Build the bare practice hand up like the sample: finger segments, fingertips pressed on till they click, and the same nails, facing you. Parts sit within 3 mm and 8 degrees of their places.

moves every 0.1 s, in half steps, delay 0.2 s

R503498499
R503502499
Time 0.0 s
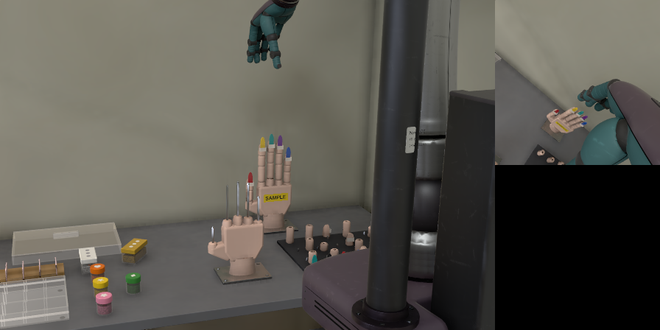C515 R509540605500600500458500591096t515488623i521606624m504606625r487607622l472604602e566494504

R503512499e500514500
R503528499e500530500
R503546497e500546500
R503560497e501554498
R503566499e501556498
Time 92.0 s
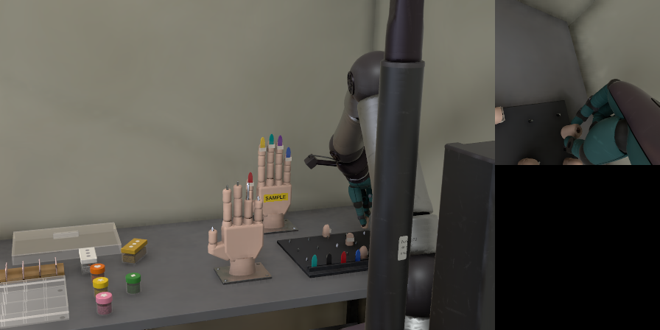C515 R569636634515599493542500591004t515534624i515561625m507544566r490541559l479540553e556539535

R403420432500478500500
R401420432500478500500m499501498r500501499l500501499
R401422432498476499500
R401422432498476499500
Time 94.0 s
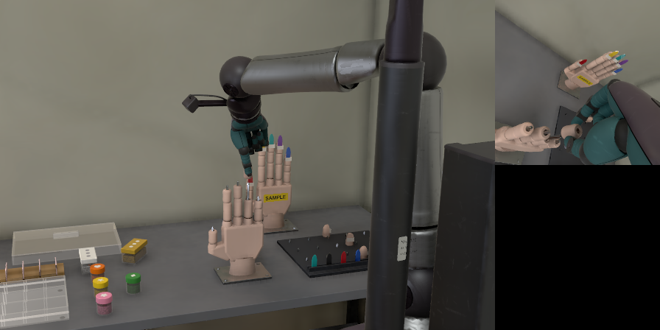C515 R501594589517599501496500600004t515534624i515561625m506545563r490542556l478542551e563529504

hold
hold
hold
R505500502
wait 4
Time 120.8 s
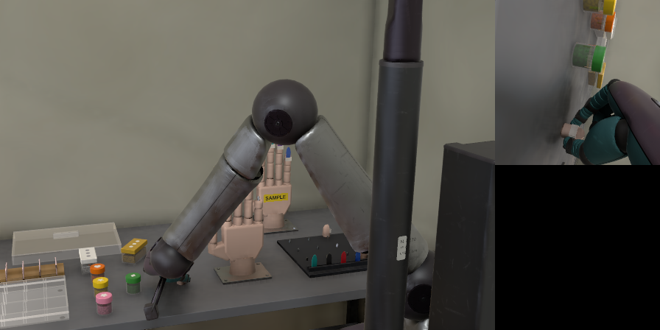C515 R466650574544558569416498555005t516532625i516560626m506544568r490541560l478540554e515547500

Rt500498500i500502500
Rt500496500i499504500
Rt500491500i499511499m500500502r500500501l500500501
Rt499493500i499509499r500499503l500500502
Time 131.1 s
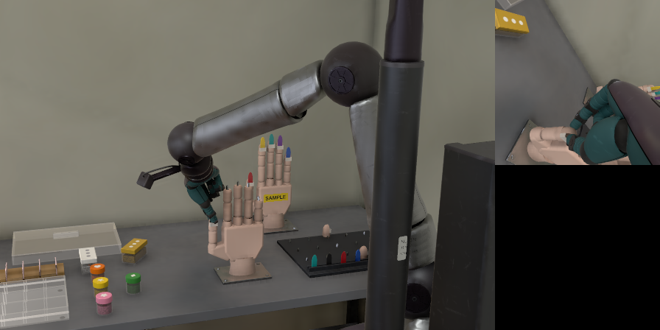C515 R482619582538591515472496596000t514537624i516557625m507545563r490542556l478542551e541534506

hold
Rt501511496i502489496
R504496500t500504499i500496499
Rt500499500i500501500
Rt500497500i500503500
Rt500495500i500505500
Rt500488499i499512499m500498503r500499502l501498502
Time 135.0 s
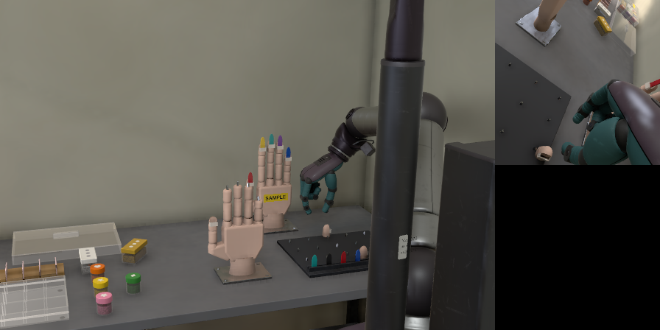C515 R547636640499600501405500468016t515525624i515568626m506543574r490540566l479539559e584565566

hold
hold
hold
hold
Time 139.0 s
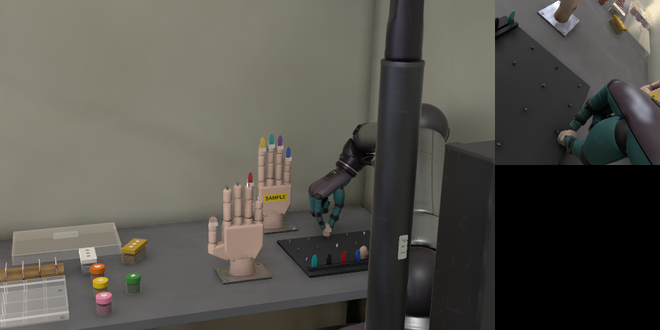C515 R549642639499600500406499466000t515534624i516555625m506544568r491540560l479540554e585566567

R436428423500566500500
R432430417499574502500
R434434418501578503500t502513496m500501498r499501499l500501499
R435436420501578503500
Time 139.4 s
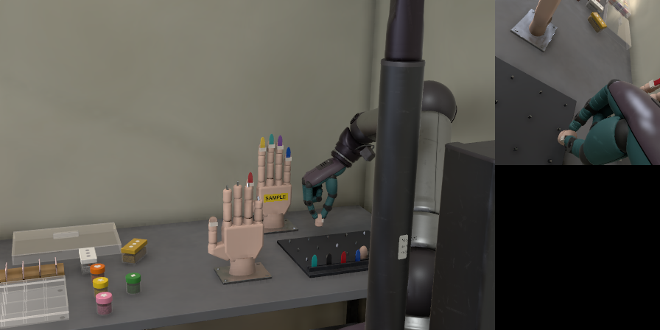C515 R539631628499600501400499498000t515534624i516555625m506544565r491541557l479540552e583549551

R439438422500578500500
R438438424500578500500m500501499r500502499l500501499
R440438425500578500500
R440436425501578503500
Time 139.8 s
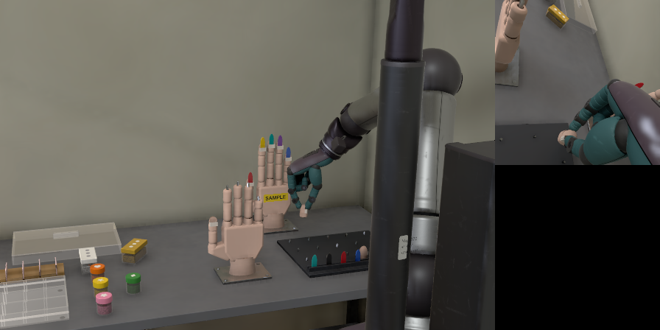C515 R530622618499600501406499535000t515534624i516555625m506545564r490542557l478541552e576535529

R439436426501576503500
R441436427501574503500
R441436427499572502500
R441434427499570502500
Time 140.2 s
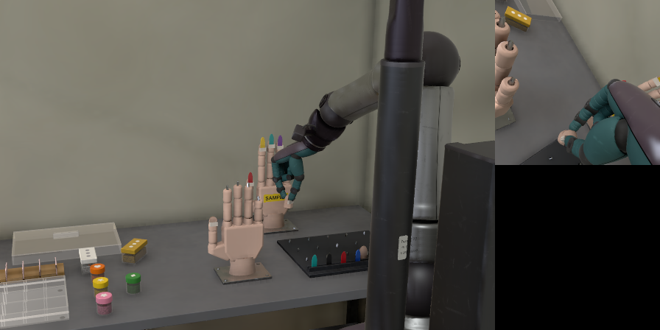C515 R520612606500600501429499571001t515534624i516555625m506546563r490543556l478542551e569529508

R443434433501566503500
R446438439502558501500
R460458453502546501500
R477488472
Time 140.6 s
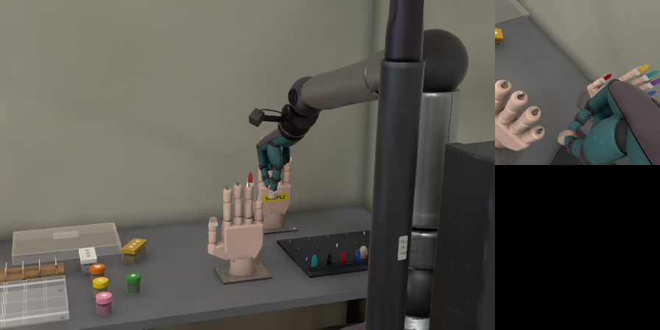C515 R511602595499600501459499591001t515534624i516555625m506546563r490543556l478542551e570529496

R492508488
R500512496
R501508498
hold
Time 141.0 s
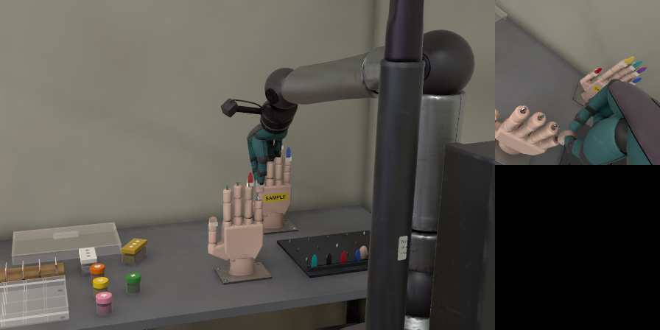C515 R507600590500600502474498597001t515534624i516555625m506546563r490543556l478542551e570529495

hold
hold
hold
hold
R504500502
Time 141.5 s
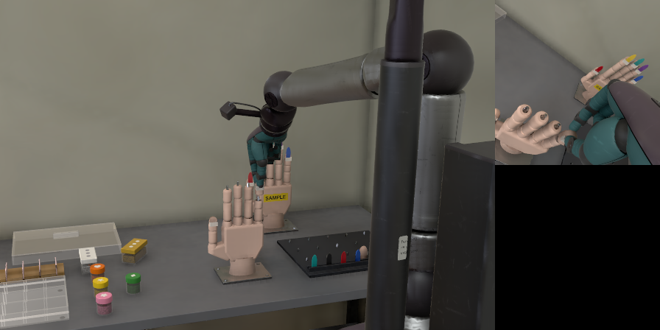C515 R507601590500600502475498597001t515534624i516555625m506546563r490543556l478542551e570529495

R505500502
hold
hold
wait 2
R499502502500498500500
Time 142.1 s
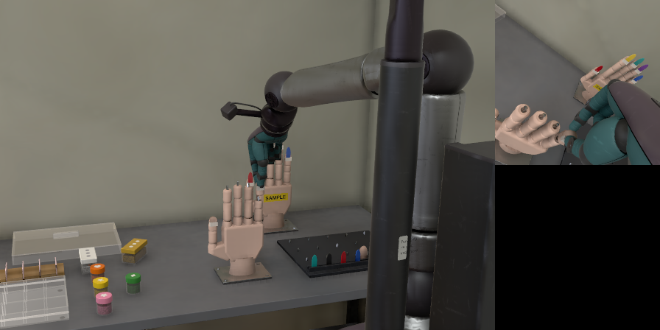C515 R507601590500600502475498597001t515534624i516555625m506546563r490543556l478542551e570529495

R497504503500496500500
R497508503
R499508502500496500500
R502510501
R502510501
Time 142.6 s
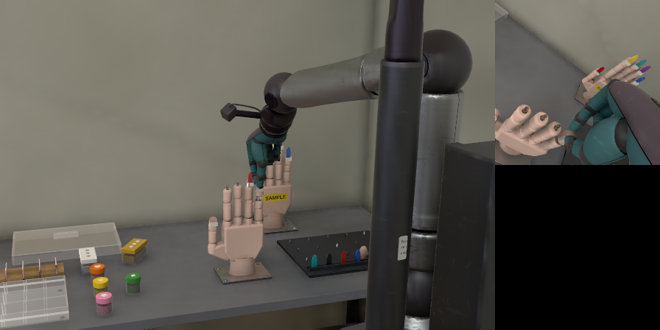C515 R506602591500600502473498596001t515534624i516555625m506546563r490543556l478542551e570529497

R503516499
R503524497
R503532497
R503538497
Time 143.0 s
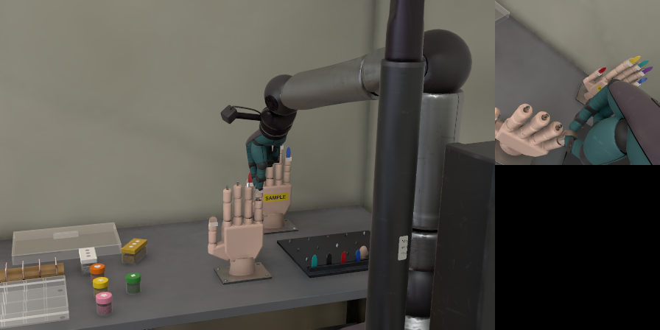C515 R506603591499600502472498596001t515534624i516554625m506546563r490543556l478542551e570529497

hold
hold
R504516500
R504508502
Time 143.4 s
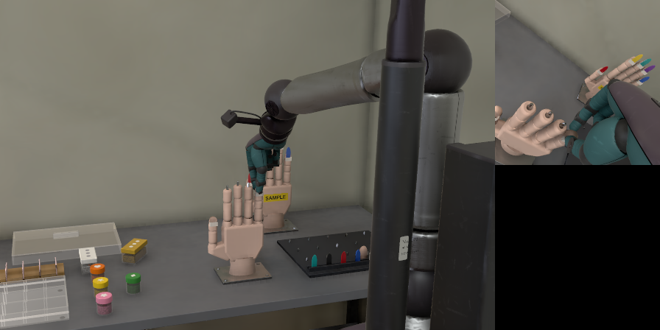C515 R506604590499600502472497596001t515535623i516555625m506546563r490543556l478542551e569529497

R504502502
R504500502
R504500502
hold
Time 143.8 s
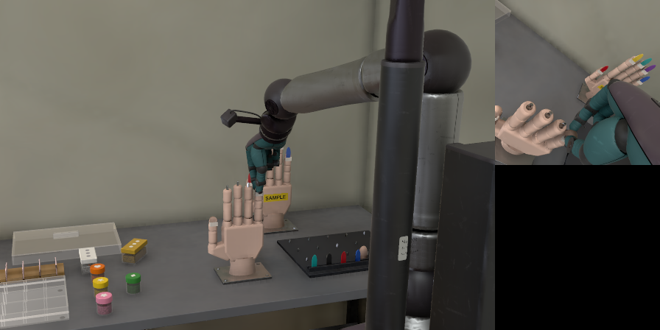C515 R506604591500600501472499596001t515534624i516555625m506546563r490543556l478542551e570529497

hold
Rt501510497i502491497
Rt500503499i500497499
Rt500499500i500501500
R502500501t500497500i499503500
Rt500495500i499505500
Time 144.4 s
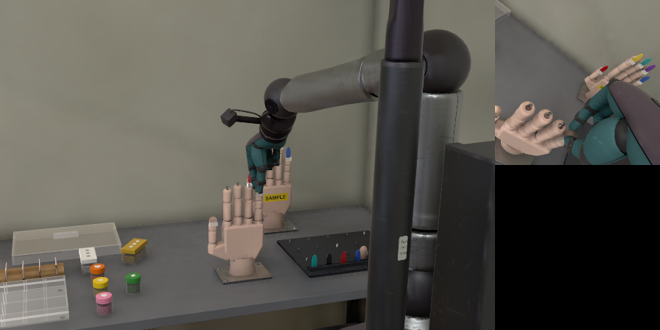C515 R506604591500600501472499596002t515533624i516555625m506546563r490543556l478542551e570529497

Rt500490500i499513500m500498504r500498504l500498504
Rt500489500m500499504r500499503l500499503
R503498499t500493500i499508500m500500506r500498507l501498506
Rt500500501m500500503r500500504l500500503
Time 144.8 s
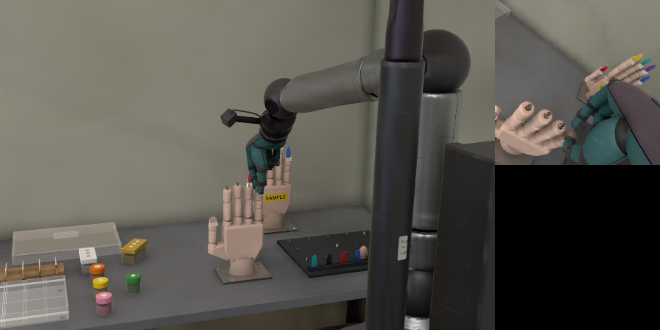C515 R506604591500600501472499596015t515525624i515566625m507544566r490542559l478541553e569529497

R503496499m500498505r500500504l500500503
R504492500t500503500m500498504r500500502l500500502
R515484505500498500500m500499504r500500502
R531476514501496498500
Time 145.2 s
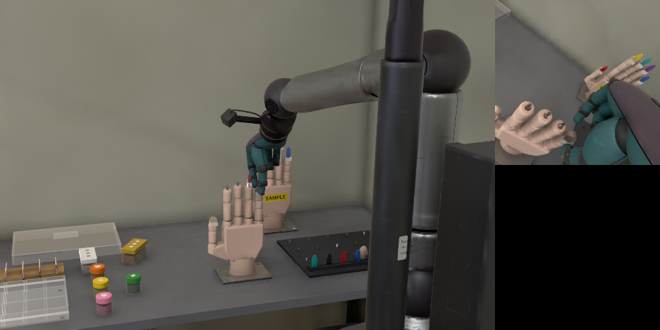C515 R506604591500600501472499596016t515524625i515569625m507543571r490541563l478540557e570529497

R564480529502482496500r500500502l500500501
R594490544504468495500m500501501r500499501
R618506555505456494500r500499501
R629516560507450494500r500499501l501499501
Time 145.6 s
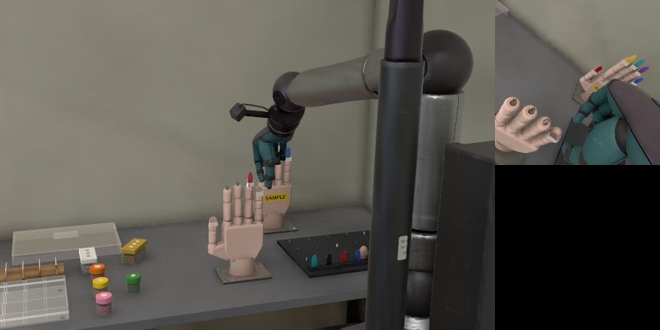C515 R516601595502600502462499593016t515525624i515569625m507543573r490541565l478540559e570529495

R632524562508444493500
R633530560510440493500
R631534559510438492500
R632538562510436492500
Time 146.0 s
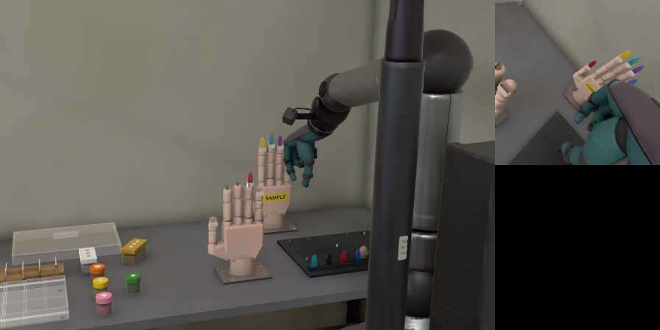C515 R534605604504600505440498580016t515525624i515569625m507543574r490540566l479539560e569529498

R632542562510436492500
R632548562510436493500
R631552561510440493500e547528615
R631556559508446493500
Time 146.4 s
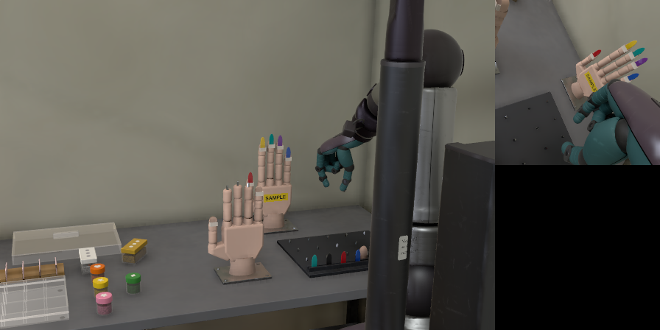C515 R558612615505599513414498551016t515525624i515569625m507543574r490540566l479539560e571530513

R619560553507462494500
R604566547503478497500
R572582530
R541598516
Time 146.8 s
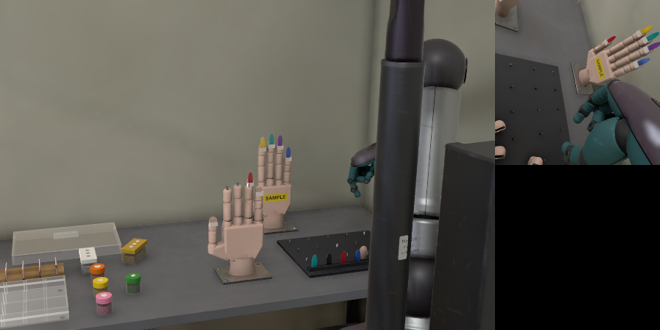C515 R574621623505598517406499533016t515525624i515569625m507543574r490540566l479539560e580536530

R517600506
R504588500
R501560498
hold
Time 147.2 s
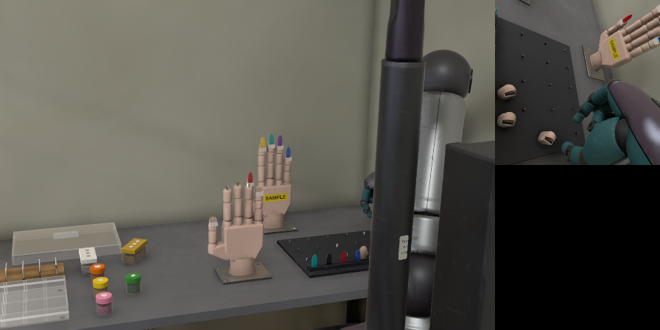C515 R580637626505598517405499532016t515525624i515569625m507543574r490540566l479539560e584540538

hold
R499502497
hold
hold
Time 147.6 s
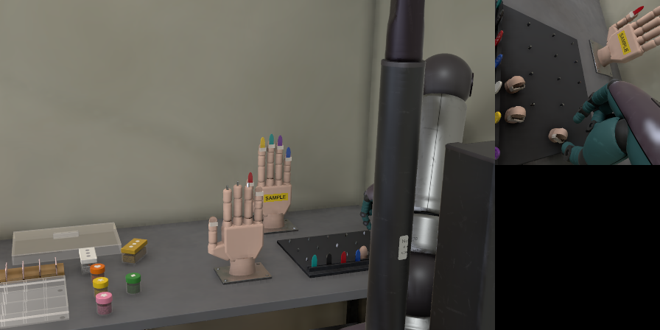C515 R579640626505598517405499532016t515525624i515569625m507543574r490540566l479539560e585541540

hold
hold
R499498497
R497498497
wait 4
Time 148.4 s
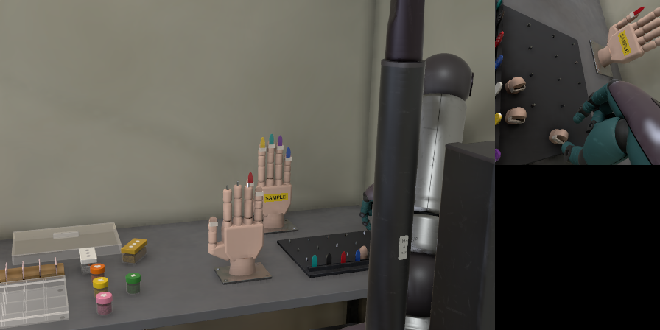C515 R579640625505598517405499532016t515525624i515569625m507543574r490540566l479539560e585541540

R501510498500498500500
R501520498
R501528498
R501526498
hold
R501508498
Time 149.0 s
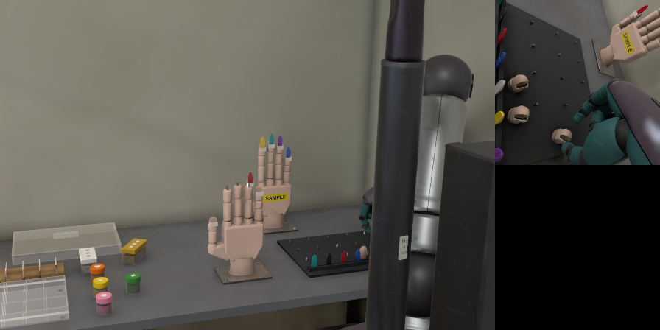C515 R579643625505598517405499531016t515525624i515569625m507543574r490540566l479539560e586543541

hold
hold
hold
Rt500504500i500497500
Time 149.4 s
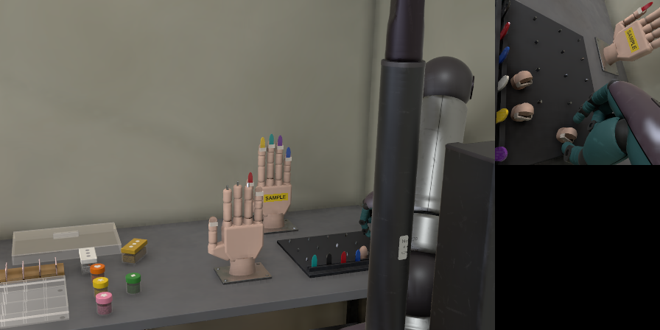C515 R579645626505598517405499531016t515525624i515569625m507543574r490540566l479539560e586543542

hold
hold
Rt500503500i500497500
Rt500503500i500497500
Rt500503500i500497500
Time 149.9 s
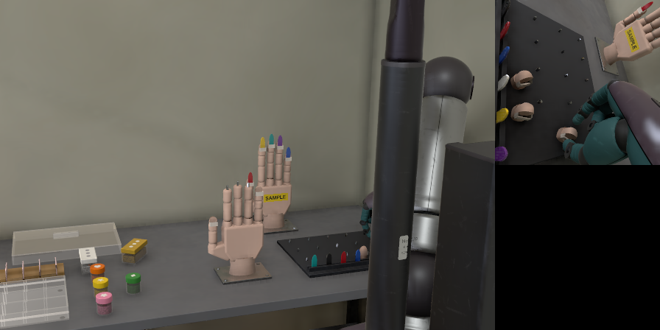C515 R579645625505598517405499531010t515530624i515565625m507543574r490540566l479539560e586543542

Rt500503500i501496500
Rt500503500
Rt500503500i501496500
Rt500499500i499500500
Rt500504499i500496499r500500499l500500499
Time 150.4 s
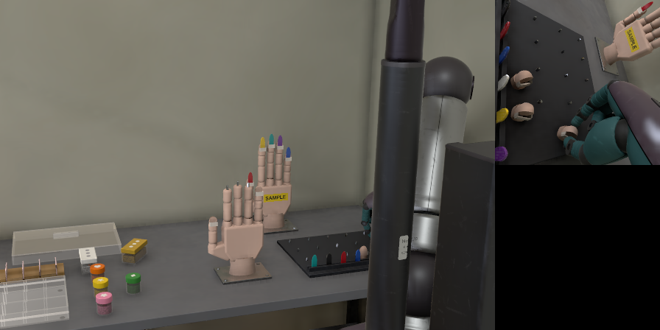C515 R579645625505598517405499531005t515533624i516562625m507543574r490540566l479539560e586543542

Rt501509497i501491497m500500497r500500497l500500497
Rt501511497i502490497
R499494497t501505499i501495499m500500497r500500497
R499484497t501504499m500500497r500500497l500501498
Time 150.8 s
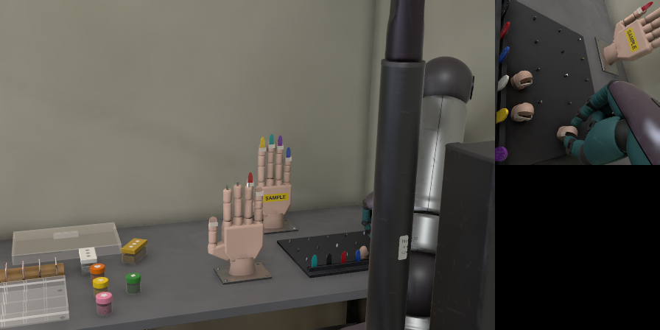C515 R579645626505598517405499531002t515534624i516560625m507544572r490540565l479539558e586543542

R499460497t501505499i501494499m500500497
R501430498t500507498i501493498m500500497r500501498l500501498
R498406495t500509497i501491497m500500497r500501498l500501498
R491394491t501511497i501490497r500501498l500501498
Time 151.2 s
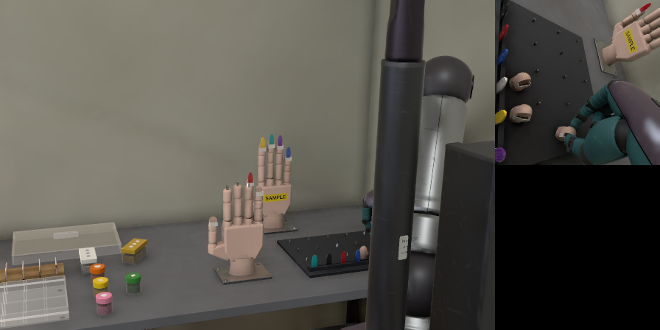C515 R579642625505598517405499531001t516535624i516559625m507544569r490540561l479540555e585541540

R462398478500504500500t501512496i501490496m500500497r499501498l500501498
R432408465500508500500t502513496i502489496m500501498r499501498l500501498
R403418452500520500500i502488495m500501498r500501498
R389424445500532500500i502488496m500501498r500501498l500500498
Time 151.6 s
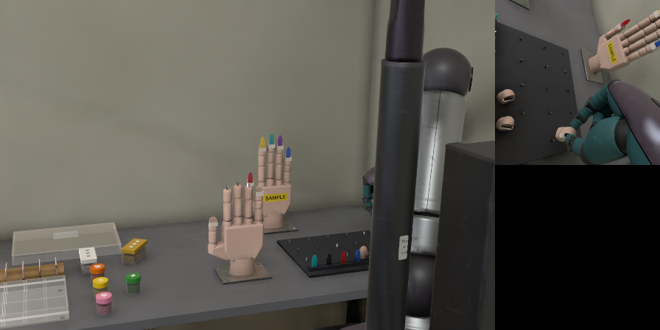C515 R575624623505598517406499533000t515536624i516558625m507544565r490541559l478541553e581536531

R381428442500544500500
R379430441502552501500
R380432440502556501500
R380434440501558503500
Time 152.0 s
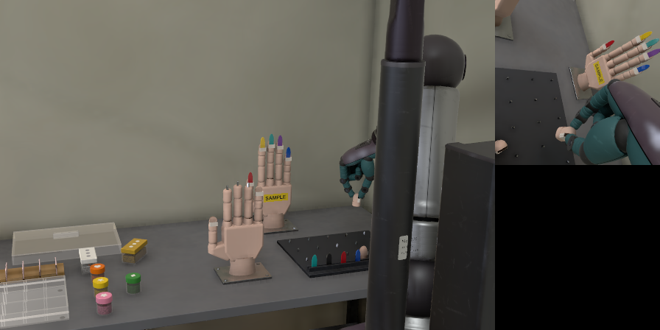C515 R559614616508598515412500548000t515537624i516558625m507545563r490542557l478541551e572530514

R384436441501558503500
R385440444501558503500
R384442446501556503500
R382446445502556501500
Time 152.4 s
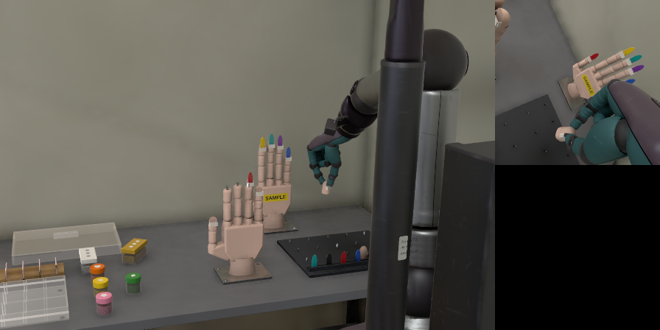C515 R540604607513598512431500573000t515537624i516558625m507545563r490542557l478541551e570529497

R379448443502556501500
R377452442504556502500
R384460446504552502500
R393470450504546502500
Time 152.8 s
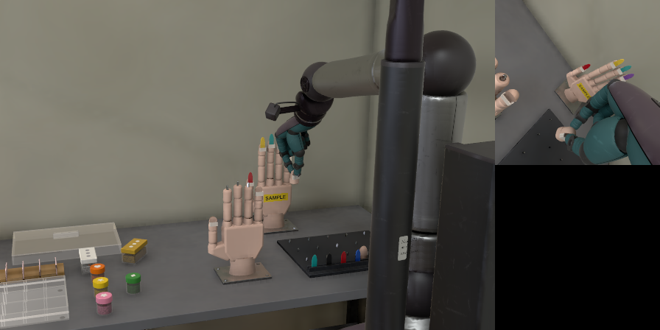C515 R521596597516598508456500590000t515537624i516558625m507545563r490542557l478541551e570529494

R415486460502532501500
R437500469501520503500
R464506482
hold
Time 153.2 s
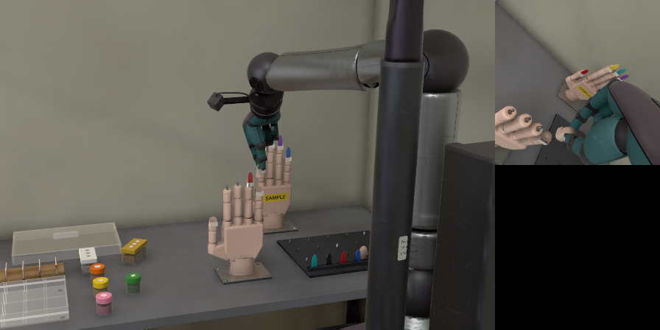C515 R504592590517598506477498597000t515537624i516558625m507545563r490542557l478541551e568529500

R495502496
hold
hold
hold
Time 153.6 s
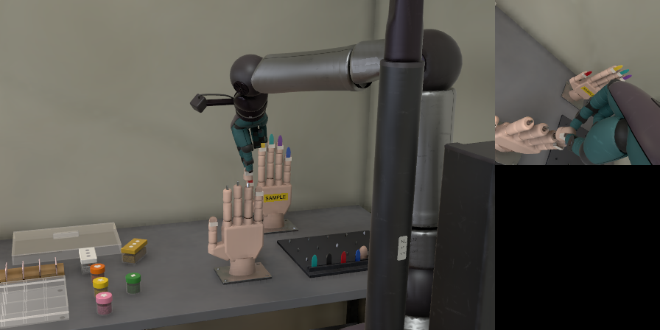C515 R501592588516599505480498598000t515537624i516558625m507545563r490542557l478541551e568529502

hold
hold
R506500501
hold
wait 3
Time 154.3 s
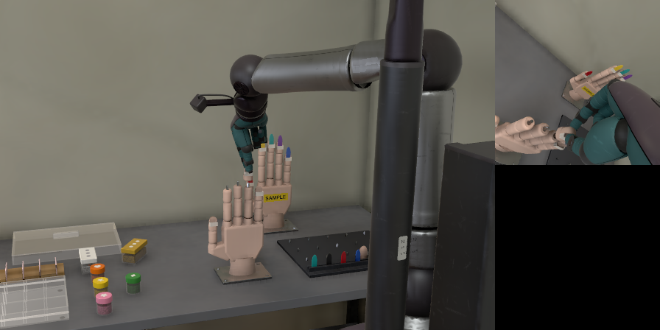C515 R501593588516599505480498598000t515537624i516558625m507545563r490542557l478541551e568529502

R502502501499504497500
R501504503498506495500
R501506503498506495500
R502508501
R503510499
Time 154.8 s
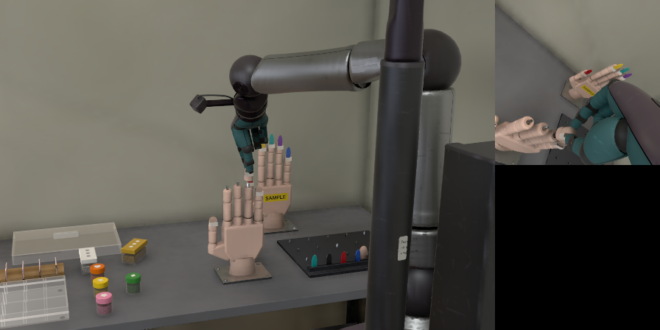C515 R501593588518598504482499598000t515537624i516558625m507545563r490542557l478541551e567529503

R503512499
R503516499
R503522497
R504528495
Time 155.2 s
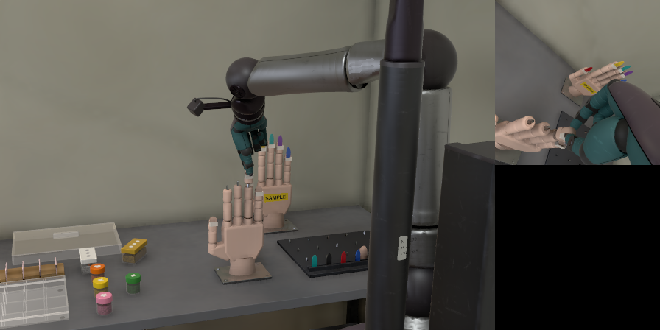C515 R501595589519598504483499599000t515537624i516558625m507545563r490542557l478541551e567529504

R504534495
hold
hold
R504514500
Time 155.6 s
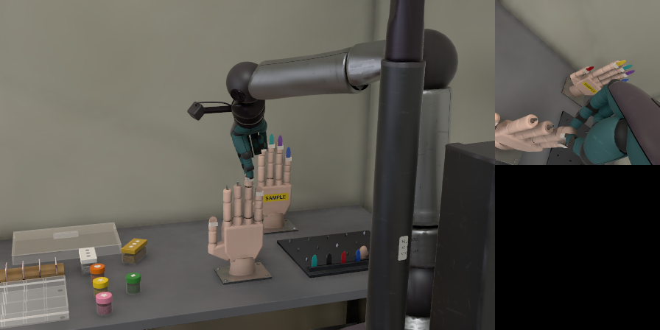C515 R501597588519598505483498598000t514537623i516558625m507545563r490542557l478541551e567529504

R504504502
R504500502
R504496502
hold
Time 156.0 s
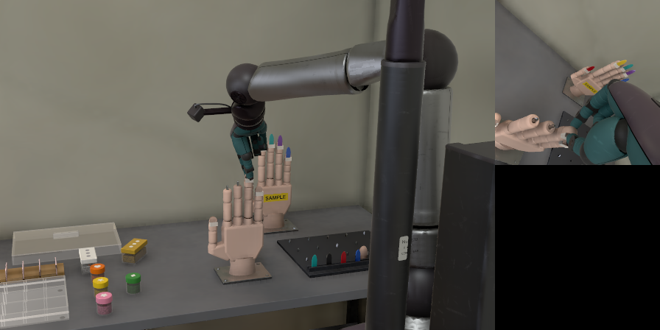C515 R501597588519598504483499598000t514537623i516559625m507545563r490542557l478541551e567529504

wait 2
Rt501510497i502491497r500501499
Rt500503499i500497499r500500499
Rt500499500i500501500r500499500
R503498499t500497500i499503500r500500501
Rt500495500i499505500
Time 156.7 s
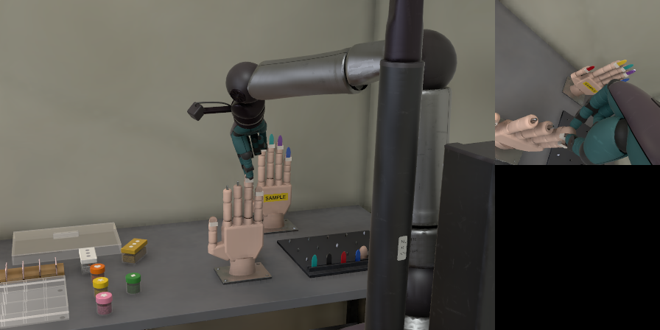C515 R501596588519598504483499598001t515536624i516559625m507545563r490542556l478541551e567529504

Rt500490500i499509500m500498503r500498503l501499504
Rm500498505r500497504l500499503
Rm499499507r500498506l501498506
Rl500499503
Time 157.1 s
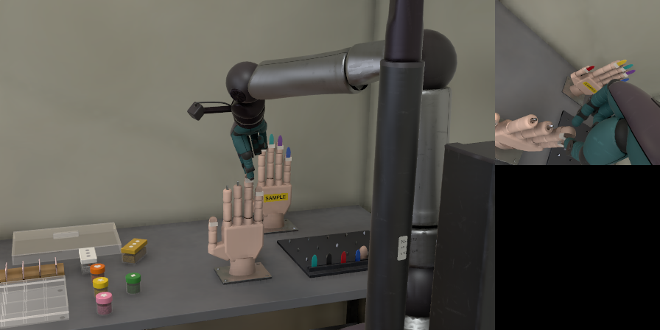C515 R501596588519598504483499599012t515528624i515567625m507543566r490540559l478540553e567529504

Rl500500503
Rm500500502r500500502l500500502
R502496501t500500501i500499500m500500502r500500502
R504492500m500500502r500500502
R510488502500498500500m500500502l501500501
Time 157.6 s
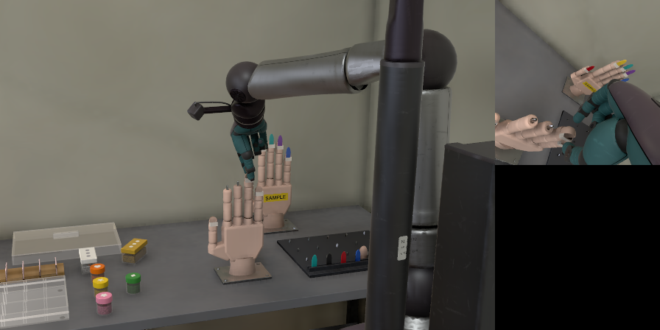C515 R501596588519598504483499599016t514525624i515569625m506543571r490540564l478540558e567529504

R523490504497492501500m500500502r500500501
R548510511493472501500l500500501
R572534515488450503500m500501502
R588548520486436507500
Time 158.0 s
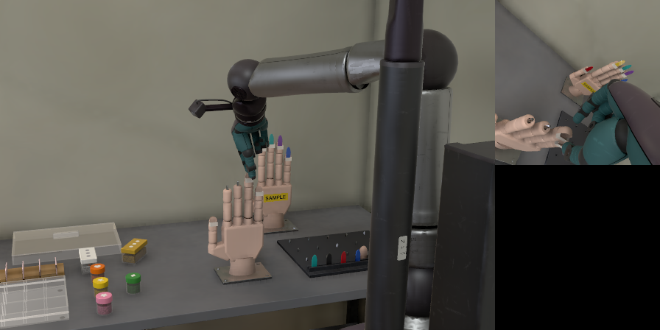C515 R503595589519598504480500598015t514525625i515569625m506543573r490540566l479539559e568529502

R590550523485432509500
R588548524488430508500
R583546524488428508500
R582546524488426508500
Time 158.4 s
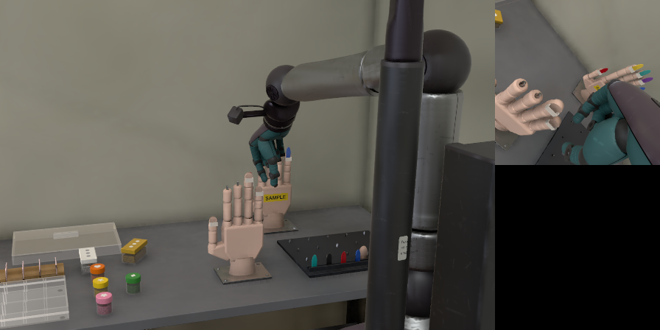C515 R517603592515599500446508584016t514525625i515569625m506544574r490540566l478539559e570529496

R582546524487422509500
R582546524487420509500
R582548524484418510500
R582550522485418509500
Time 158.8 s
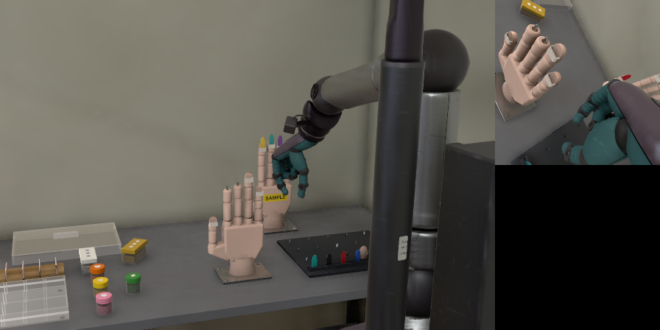C515 R528610595512599498420511559016t514525625i515569625m506544574r490540566l478539559e569529504

R584550523483418508500
R584550523483418508500
R585552521483418508500
R587556522483418508500
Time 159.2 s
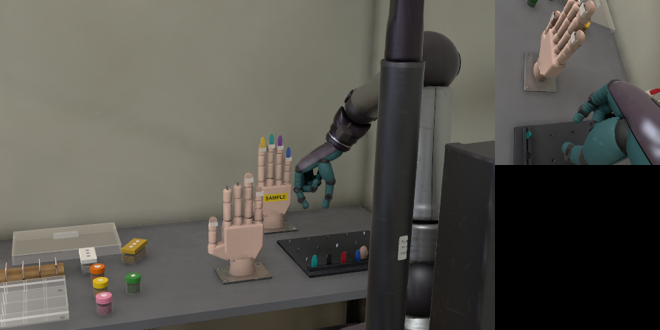C515 R543619599509599494401510512016t514525625i515569625m506544574r490540566l478539559e572532522

R589560522483420508500
R589564522483422508500
R587568522484426506500
R573566518487440505500
